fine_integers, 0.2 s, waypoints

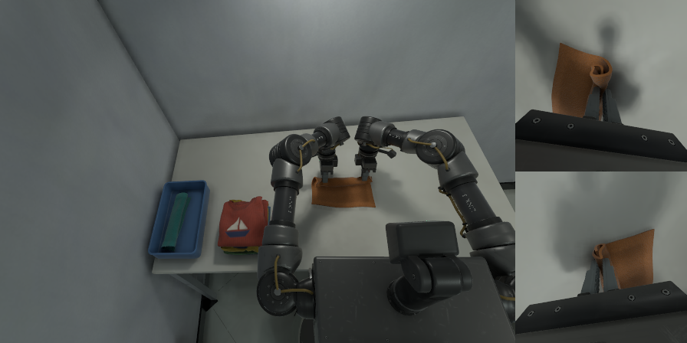R 579 -66 33, -25 -1 -97, -97 0 25, 8. L 575 93 36, -24 0 -97, 97 0 -24, 8. Base. Camera -62 203 1074, 55 14 -83, 5 -99 -14
57938,-6649,3283,20885,-20844,-2528,829,57491,9341,3648,-20930,-20903,2597,771,0,0,0

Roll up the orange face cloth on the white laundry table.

58402,-6685,5001,21507,-21524,-1194,584,57973,9456,5204,-21606,-21453,1361,494,-1,0,13
